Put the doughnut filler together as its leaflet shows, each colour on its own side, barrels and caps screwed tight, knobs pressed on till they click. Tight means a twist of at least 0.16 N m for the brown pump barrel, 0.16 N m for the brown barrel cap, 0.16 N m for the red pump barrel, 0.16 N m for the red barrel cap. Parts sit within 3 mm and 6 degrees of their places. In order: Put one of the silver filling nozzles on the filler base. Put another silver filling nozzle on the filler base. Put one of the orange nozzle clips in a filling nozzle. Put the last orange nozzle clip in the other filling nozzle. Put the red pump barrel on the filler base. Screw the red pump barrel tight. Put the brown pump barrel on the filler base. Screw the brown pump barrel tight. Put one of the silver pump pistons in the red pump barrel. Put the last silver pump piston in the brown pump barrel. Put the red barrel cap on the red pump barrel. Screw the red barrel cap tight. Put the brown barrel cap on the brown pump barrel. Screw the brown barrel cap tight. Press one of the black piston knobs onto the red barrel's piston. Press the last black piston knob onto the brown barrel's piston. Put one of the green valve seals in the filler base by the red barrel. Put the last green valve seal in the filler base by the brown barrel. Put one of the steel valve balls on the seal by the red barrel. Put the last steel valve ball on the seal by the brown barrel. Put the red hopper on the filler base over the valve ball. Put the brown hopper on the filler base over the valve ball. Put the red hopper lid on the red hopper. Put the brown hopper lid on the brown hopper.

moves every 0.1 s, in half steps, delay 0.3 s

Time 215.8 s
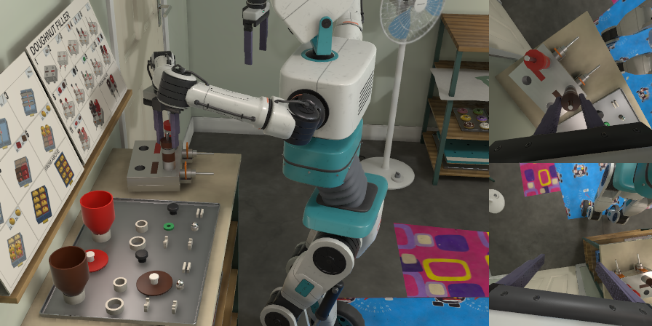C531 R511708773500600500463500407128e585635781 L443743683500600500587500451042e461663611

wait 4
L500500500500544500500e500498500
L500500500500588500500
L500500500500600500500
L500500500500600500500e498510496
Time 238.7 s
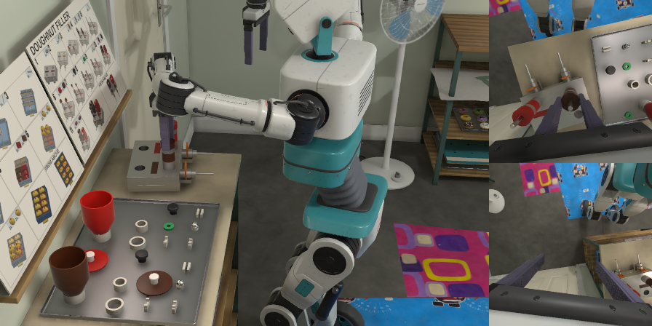C531 R511708773500600500463500407128e585635781 L443744683500600500467500406042e459669610

L500500504502602500500
L500500504500602500500
L500500504500602500500
L500500504500602500500e500502500
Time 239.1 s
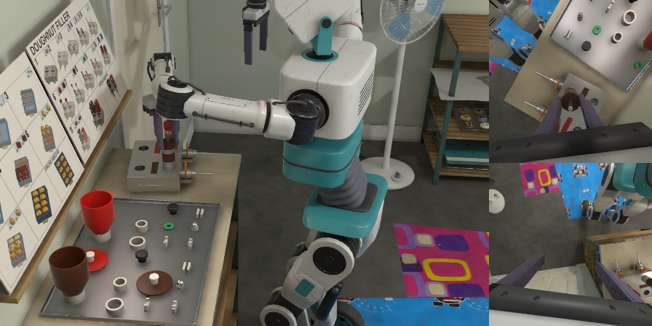C531 R511708773500600500463500407128e585636781 L443744683500600500415500447042e459670610

L500500504500594500514
L502500504500558500500
hold
L500500500500502500500
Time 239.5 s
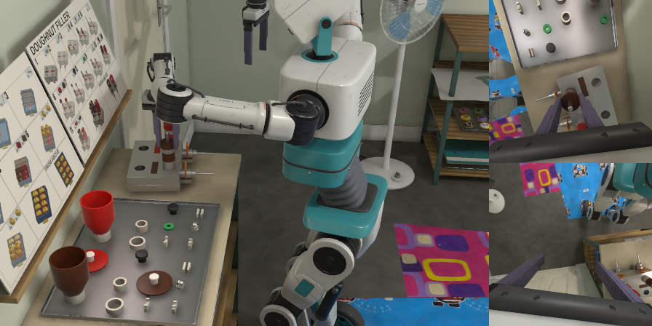C531 R511708773500600500463500407128e585636781 L443744683500600500403500523042e459672610

L500500498500492500500
L500500498500456500500
L500500500500418500500
L500500500500402500500e502488498
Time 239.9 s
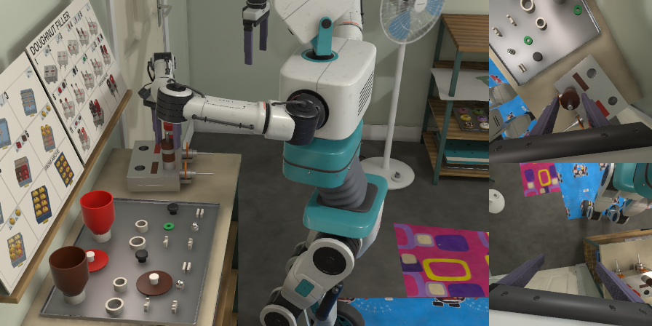C531 R511708773500600500463500407128e585636781 L443744683500600500412500547056e459673610

L500500500500400500500
L500500500500398500500
L500500500500398500500e502490502
L500500500500398500500
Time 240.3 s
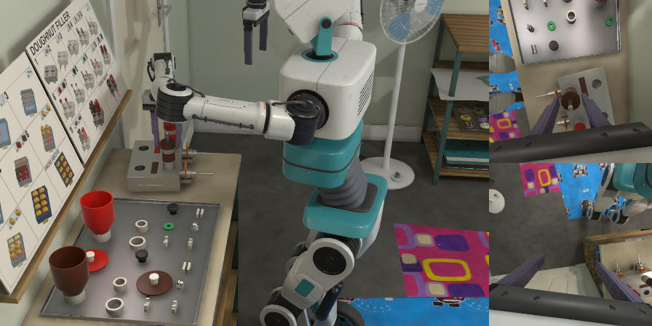C531 R511708773500600500463500407128e585636781 L443744683500600500400500497056e459672610

L500500500500398500500
L500500500500400498500e502490500
L500500500502400500500
L500500502500398500500
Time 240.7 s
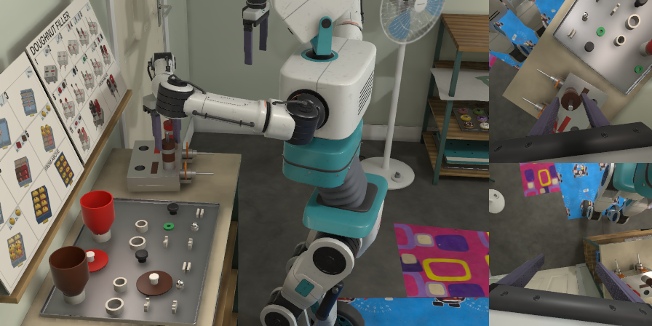C531 R511708773500600500463500407128e585635781 L443744683500600500440500420056e459670610

L500500500500406500500e504486502
L500500500500442500500
hold
hold
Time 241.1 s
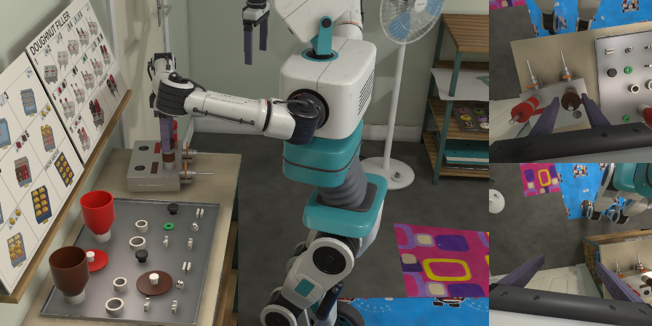C531 R511708773500600500463500407128e585635781 L443744683500600500504500400056e459668610

L500500500500500500460
L500500500500500500460
L500500500500502500460
L500500500500500500460
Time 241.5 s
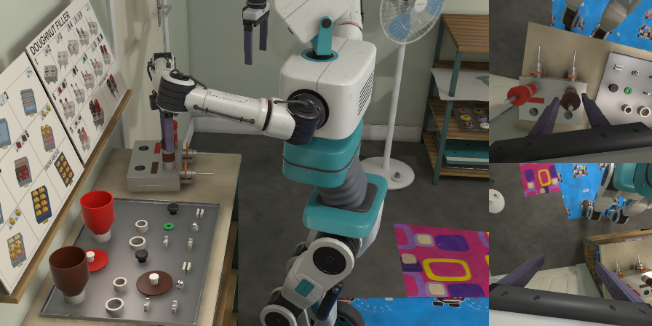C531 R511708773500600500463500407128e585635781 L443744683500600500529500404056e460666611

L500500502502500500490
L500500502502500500490
L500500502500508500490
L500500502500542500500
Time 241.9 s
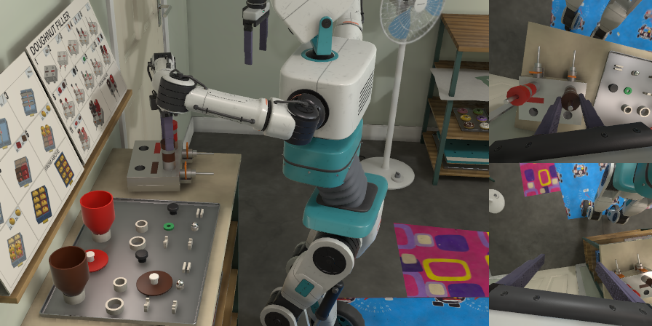C531 R511708773500600500463500407128e585635781 L443744683500600500529500404042e460666610

L500500502500578500500
L500500502500594500500e498508498
L500500502500598500500
L500500502500598500500
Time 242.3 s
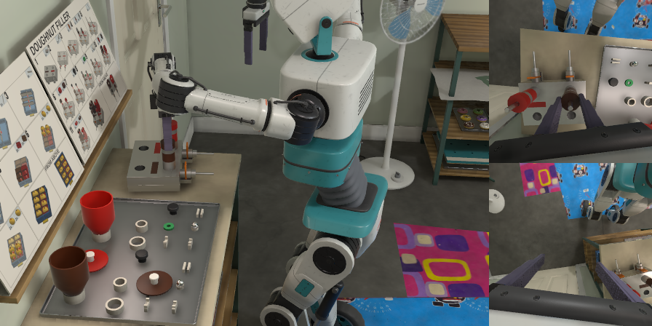C531 R511708773500600500463500407128e585635781 L443744683500600500507500400042e460667610

L500500502500590500500
L500500502500556500500e500500500
L500500502500520500500
hold
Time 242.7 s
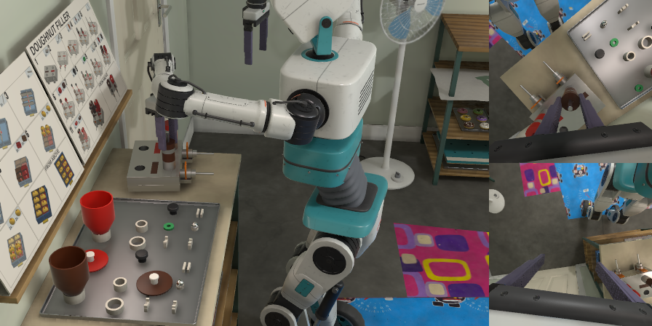C531 R511708773500600500463500407128e585635781 L443744683500600500433500426042e459670610

hold
L500500502500522500500
L500500502500542500500
L500500502500548500500
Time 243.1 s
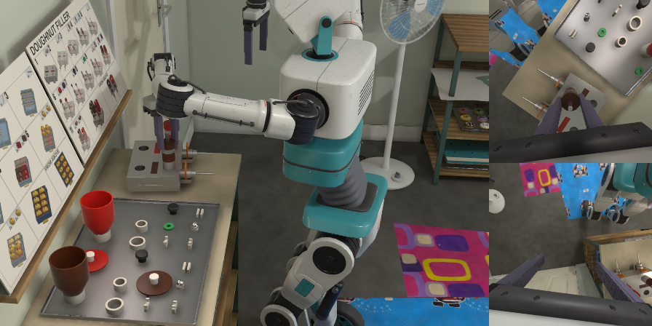C531 R511708773500600500463500407128e585635781 L443744683500600500426500432042e459670610

L500500502500550500500
L500500502500552500500
L500500502500550500500
L500500502500538500500e500500502
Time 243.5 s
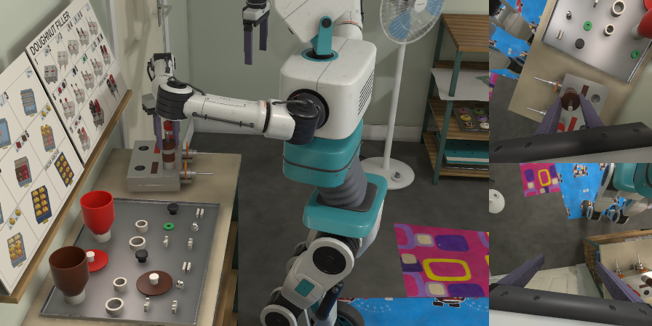C531 R511708773500600500463500407128e585635781 L443744683500600500408500460042e459671610

L500500500500490500490
L500500498500478500490
L500500498500496500490
L500500498500502500490
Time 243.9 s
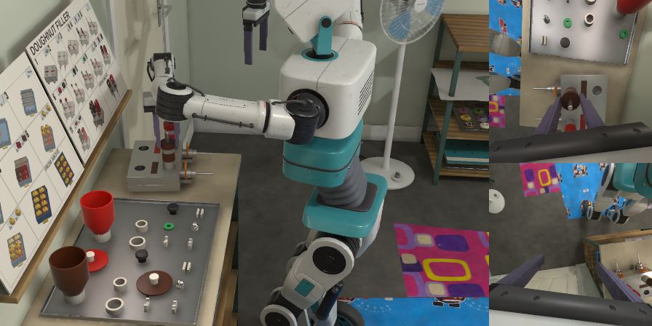C531 R511708773500600500463500407128e585635781 L443744683500600500404500474043e459672610

L500500498500502500490
L500500498500502500518
hold
hold
hold
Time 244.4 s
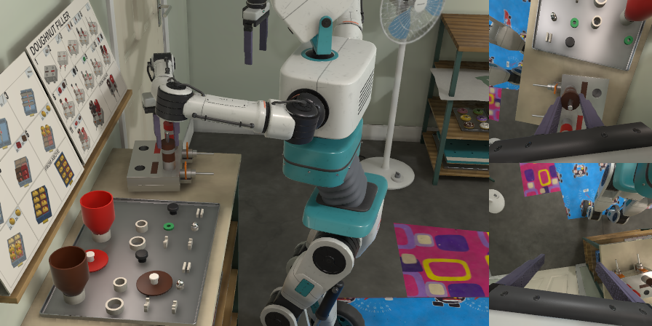C531 R511708773500600500463500407128e585635781 L443744683500600500404500471042e459672610

hold
L498498502
hold
hold
L500474500
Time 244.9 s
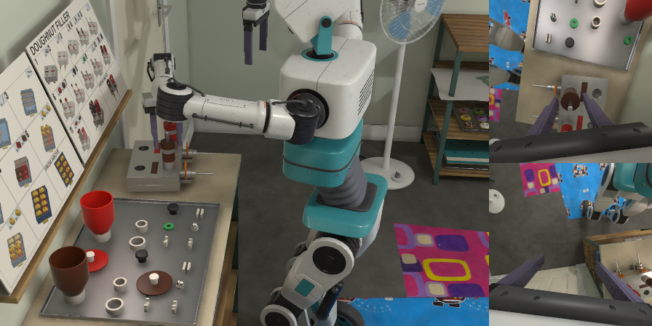C531 R511708773500600500463500407128e585635781 L443744683500600500404500472060e459672610

L502448500500500500488
L505434494500496500500
L512434483500490500500
L530462459500470500500
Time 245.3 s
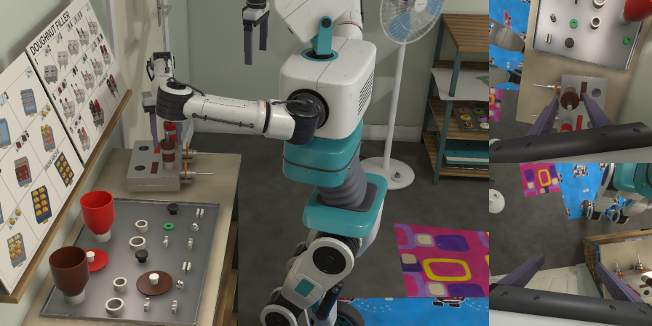C531 R511708773500600500463500407128e585635781 L443742683500600500404500472060e459671610

L542498434498450498500e508486432
L533536427498440498500
L519564429500438498500
L508578432500440498500
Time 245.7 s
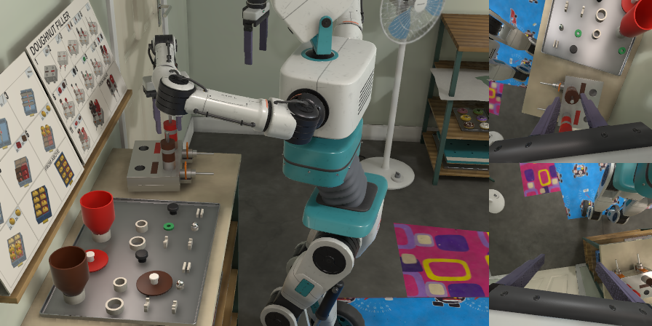C531 R511708773500600500463500407128e585635781 L446730679499600501408499461048e460665604

L504580434500440498500
L502580434500440498500e513530443
L502580434498440500500e515528449
L502580434498440500500e517532451
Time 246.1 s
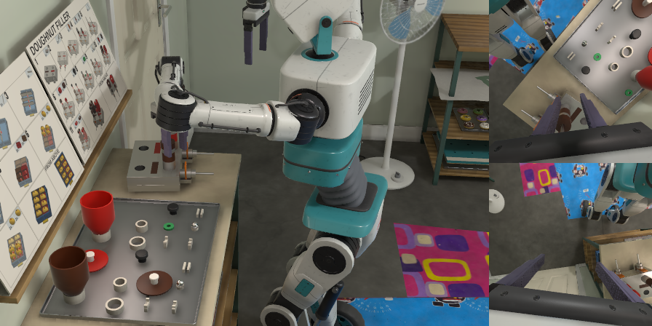C531 R511708773500600500463500407128e585635781 L451742663499600501436500424048e462669588

L500576440500442500500e519534451
L492560459500454500500e511526473
L484542478500468500500e503516492
L487522491500482500500
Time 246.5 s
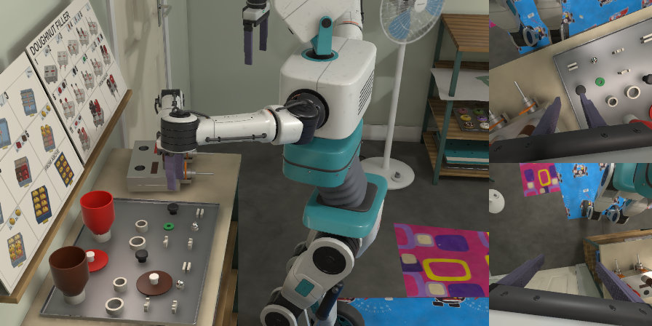C531 R511708773500600500463500407128e585635781 L452762646500600500483500401048e466678573

hold
hold
hold
hold
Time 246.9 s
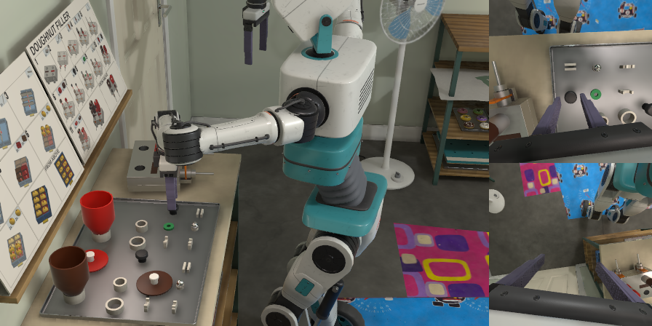C531 R511708773500600500463500407128e585635781 L449770642500600500504500400048e467680572

L500514500
L500530500
L500532502
L500524502
L502514500
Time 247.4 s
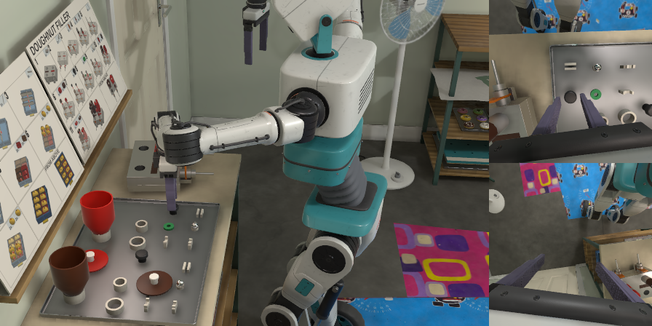C531 R511708773500600500463500407128e585635781 L449771642500600500504500400048e467681572

hold
hold
L500498500500500500460
L500498500500498500460
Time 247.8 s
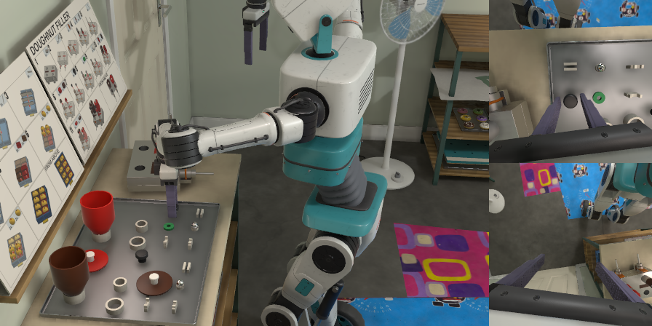C531 R511708773500600500463500407128e585635781 L449776642500600500504500400048e466683573

L500500500500500500460
L500500500500500500464
hold
hold
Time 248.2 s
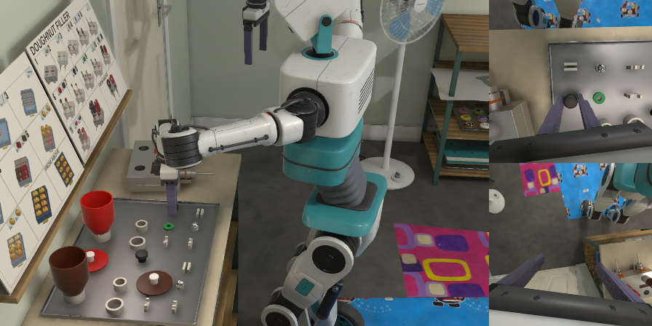C531 R511708773500600500463500407128e585635781 L449776642500600500505500400032e466683573

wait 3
L518486502
L538472505
L546458528
L543446554e482472541
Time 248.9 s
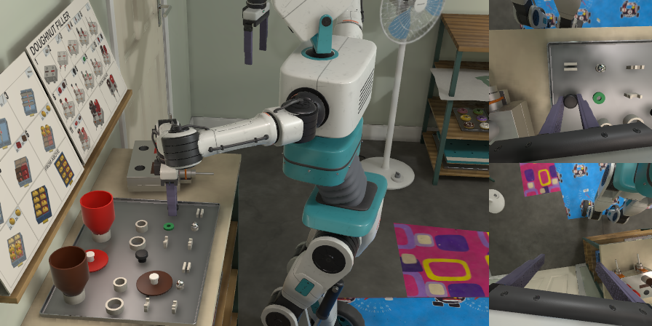C531 R511708773500600500463500407128e585635781 L450776642500600500505500400032e466683573

L525438575e474468566
L506432587e475466574
L498428590
L496428590
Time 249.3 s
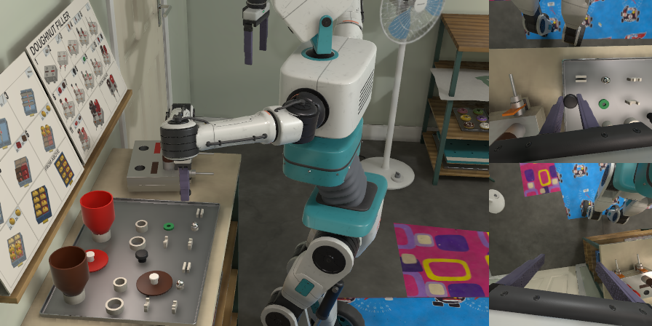C531 R511708773500600500463500407128e585635781 L459766650499600500504500400032e465679576

L496428590
L496430590
L494432592
L489434593e508468587
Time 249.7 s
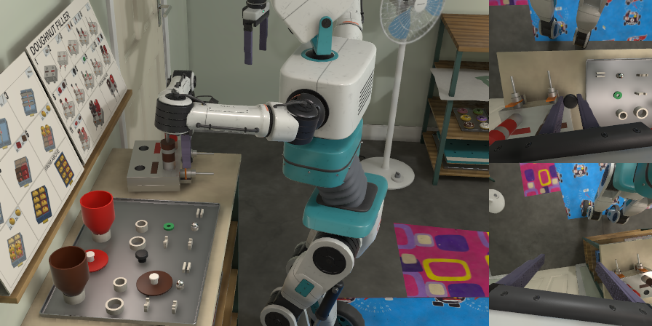C531 R511708773500600500463500407128e585635781 L459749671500600499504499400032e460672594

L477442594e514474592
L463456595e519486596
L447472594
L438484585
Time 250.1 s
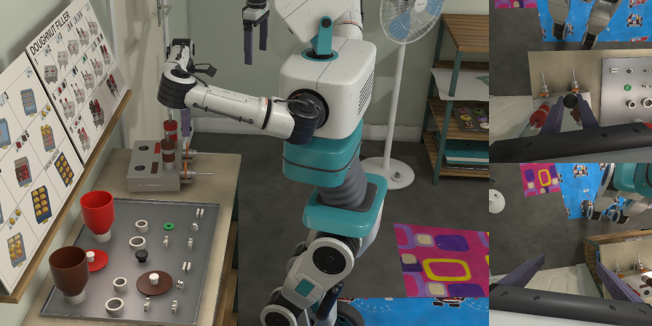C531 R511708773500600500463500407128e585635781 L455733694501600499504499400032e461664619

L448496561
L464502539
L480502518
hold
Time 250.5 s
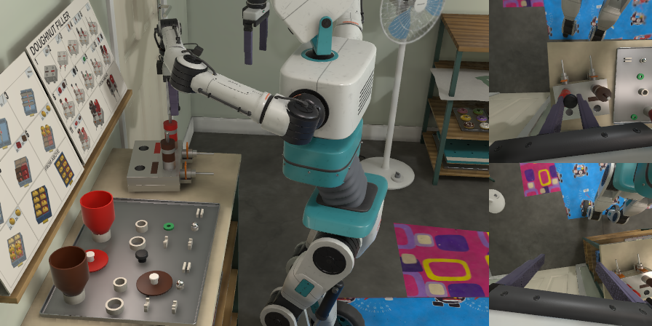C531 R511708773500600500463500407128e585635781 L445728711502600499504499400032e466665637

hold
hold
hold
L498500500
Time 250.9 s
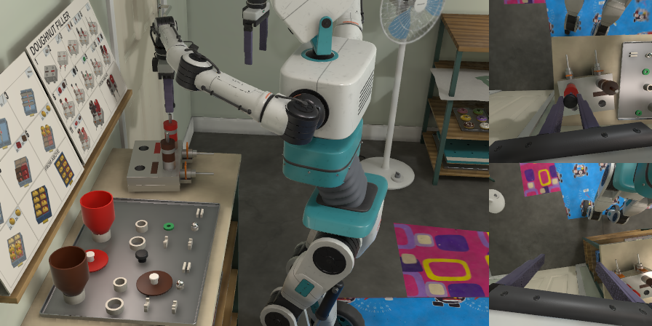C531 R511708773500600500463500407128e585635781 L442729714500600500504500400032e469667644

L498502500
L500508500
L500512500
L498512498
L500510498
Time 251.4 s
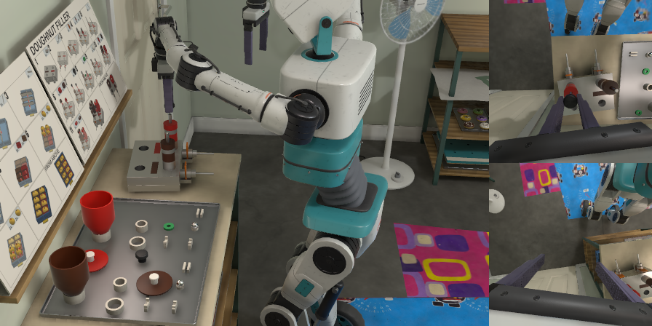C531 R511708773500600500463500407128e585635781 L442729714500600500504500400032e468667644

L500510500
L500512500
L500512500
L500510500
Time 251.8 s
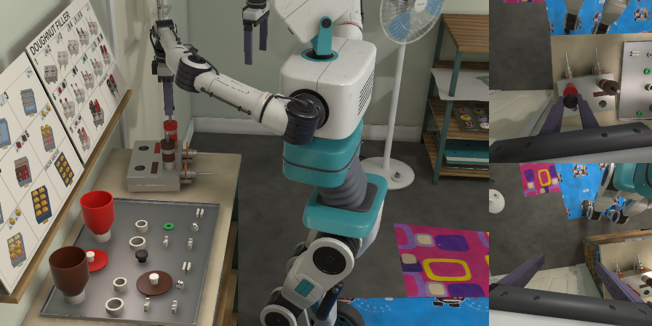C531 R511708773500600500463500407128e585635781 L442731714500600500504500400032e468668644

L500510500
hold
hold
hold
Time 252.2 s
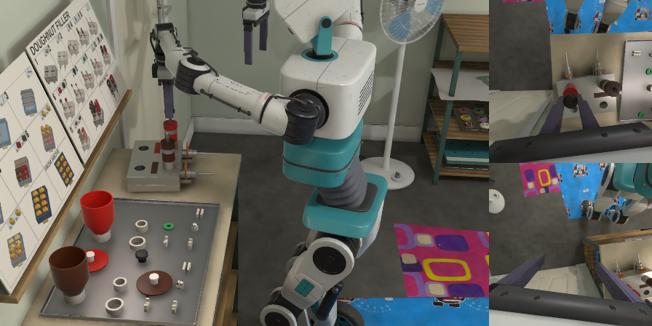C531 R511708773500600500463500407128e585635781 L442734714500600500505500400032e468669644

L500502500500500500516
hold
L500500500
hold
L500498500
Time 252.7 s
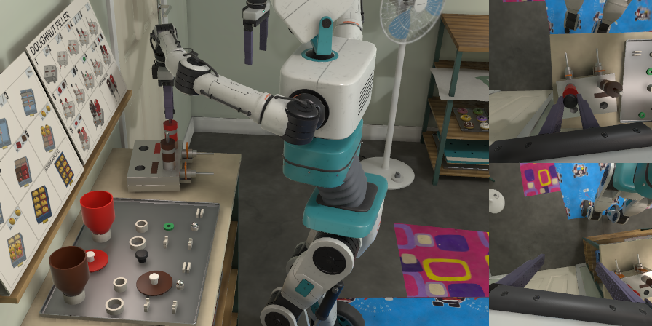C531 R511708773500600500463500407128e585635781 L442734714500600500505500400032e467669644

hold
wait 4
L500474498
L499448488e503468488
L496452451e487460447
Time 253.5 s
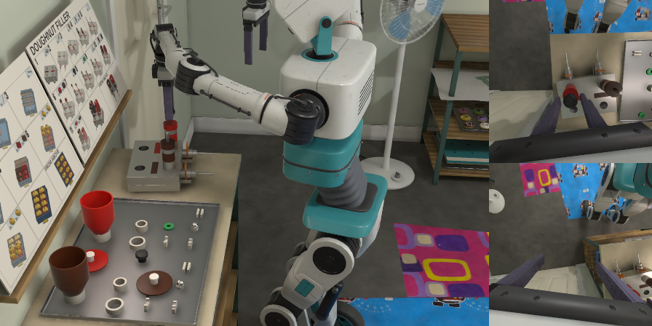C531 R511708773500600500463500407128e585635781 L442734714500600500505500400048e467669643

L494468413e470472407
L492478393e468486389
L494486389e476492385
L496498389e486496386
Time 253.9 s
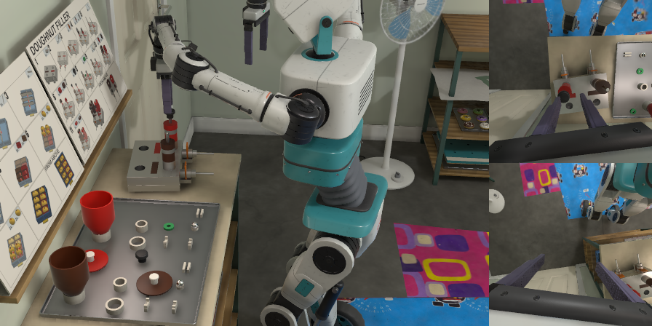C531 R511708774500600500463500407128e585635781 L441725707500600500504500400048e466664638

L496510389e494502389
L498528389
L500540392
L502548396
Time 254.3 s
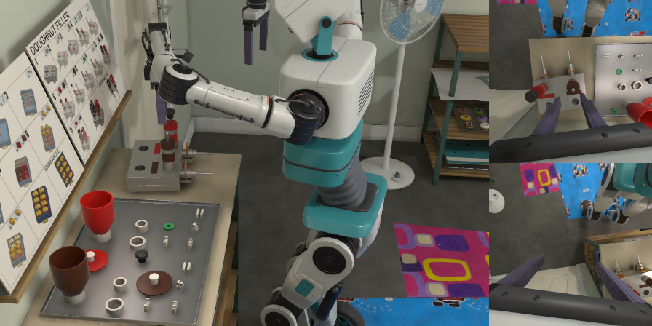C531 R511708773500600500463500407128e585635781 L440724679499600501504501400048e461661607

L501550398
L501550400e526522410
L503550400
L501548400
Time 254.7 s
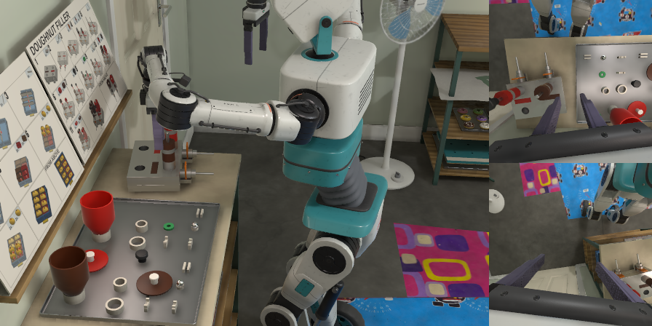C531 R511708773500600500463500407128e585635781 L440732659500600501504501400048e462666589

L501550400
L501550400
L503550400
L503550400
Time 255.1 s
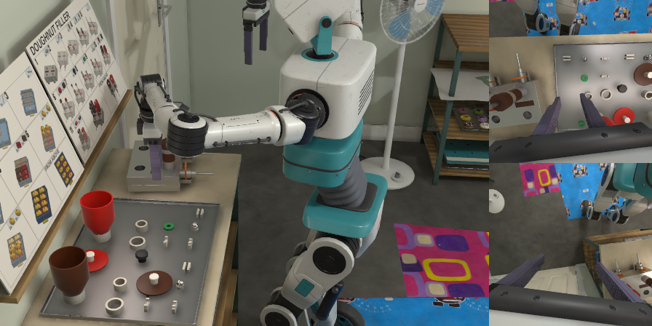C531 R511708773500600500463500407128e585635781 L440745633500600501504501400048e472674565

L501550400
L499550400
L499550401
L490548409
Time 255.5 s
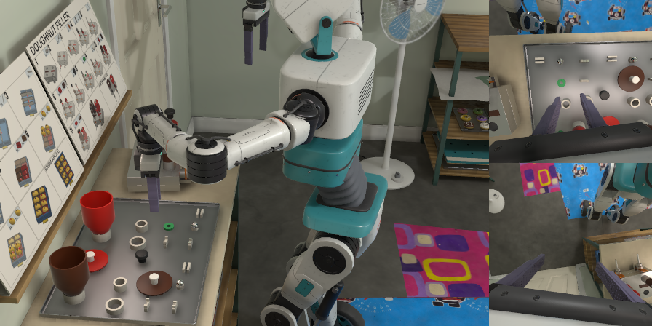C531 R511708773500600500463500407128e585635781 L441755613500600500504500400048e482680553

L479546420
L469534449
L464520479
L476508496
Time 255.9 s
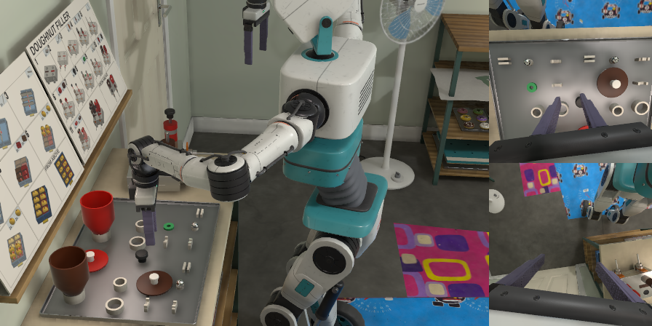C531 R511708773500600500463500407128e585635781 L440766592500600501504501400048e494684543

hold
L500500500
hold
L500502502
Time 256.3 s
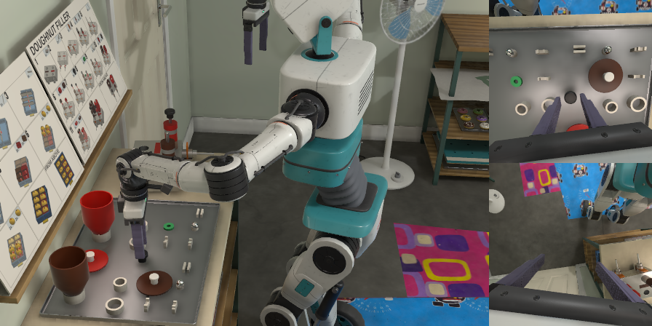C531 R511708773500600500463500407128e585635781 L434770588500600500504500400048e493685544

L500514502
L500528500
L500530500e494498503
L500524500e494498501
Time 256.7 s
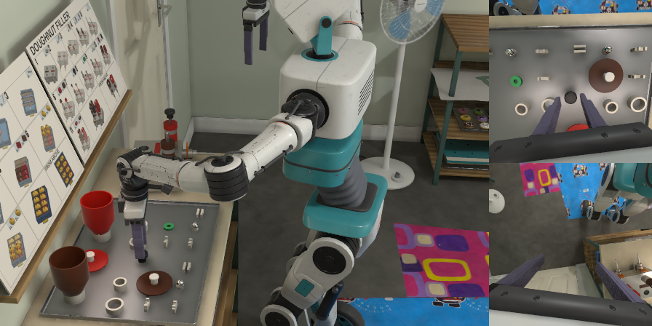C531 R511708773500600500463500407128e585635781 L434770588500600500505500400048e493685544

L500514500e498500500
hold
hold
L500500500500500500460
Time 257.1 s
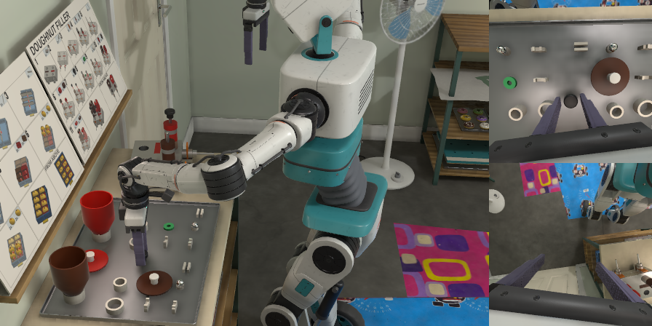C531 R511708773500600500463500407128e585635781 L434776588500600500505500400048e491685545

L500500500500500500460
L500500500500500500460
hold
L500500500500500500464
hold
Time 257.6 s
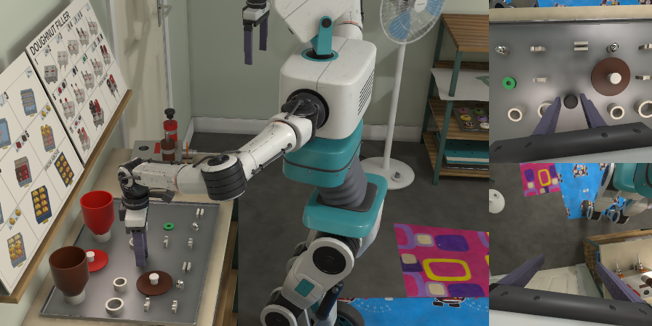C531 R511708773500600500463500407128e585635781 L434776588500600500505500400046e491685545

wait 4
L520484502
L537466507
L535452539
L523442574
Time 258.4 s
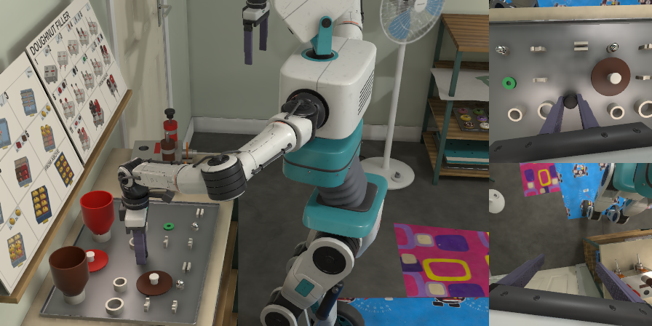C531 R511708773500600500463500407128e585635781 L435776588500600500505500400032e493685544

L512436591
L503432597e448476539
L501432599e443470547
L499434598e443468555
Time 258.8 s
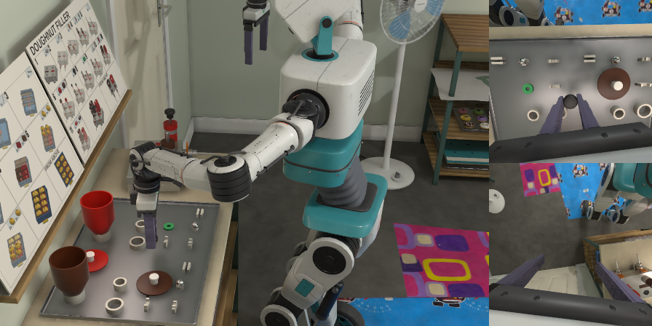C531 R511708773500600500463500407128e585635781 L441766596499600500505500400032e493684544

L499434596
L499432596
L499432598
L499434598
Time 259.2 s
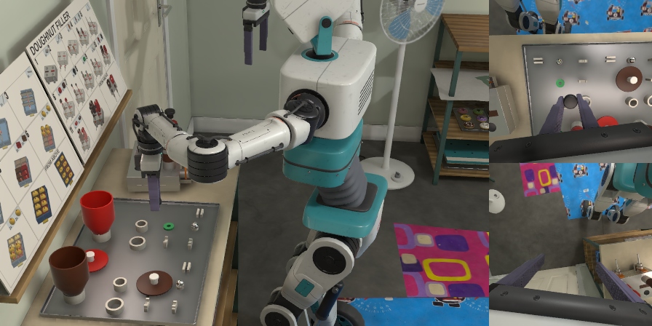C531 R511708773500600500463500407128e585635781 L441751618500600500505500400032e480678554

L501438599e462460581
L501442600e468458587
L502456609e471470594
L504474613e477478600
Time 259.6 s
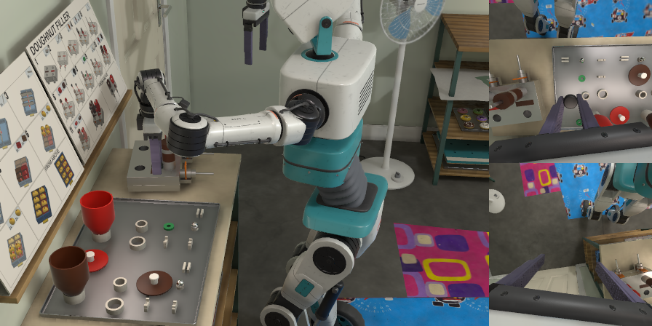C531 R511708773500600500463500407128e585635781 L441736640500600500505500400032e469671571

L508496613e483486599
L508510605
L507514581
L503512553
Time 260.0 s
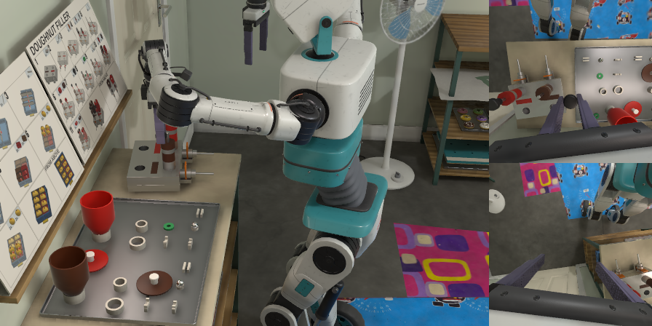C531 R511708773500600500463500407128e585635781 L442726664501600499505499400032e462663592

L502508524
hold
hold
hold
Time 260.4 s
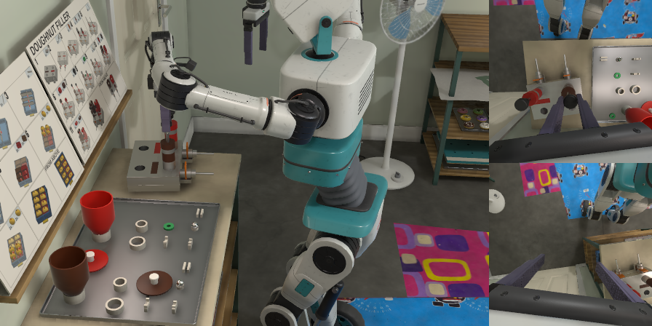C531 R511708773500600500463500407128e585635781 L443729683500600500505500400032e460664610

hold
L500504500
L500510500
L500512500
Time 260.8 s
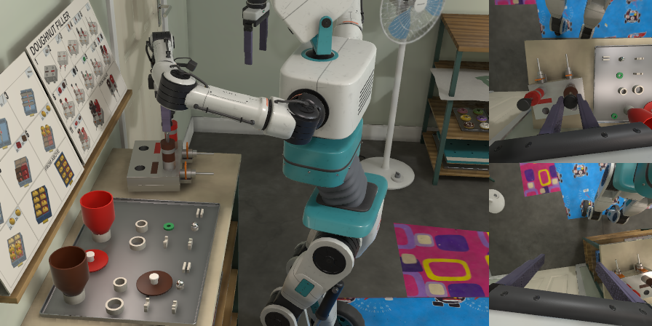C531 R511708773500600500463500407128e585635781 L443729683500600500505500400032e460664610

L500512500
L500510500
L500510500
L500512500
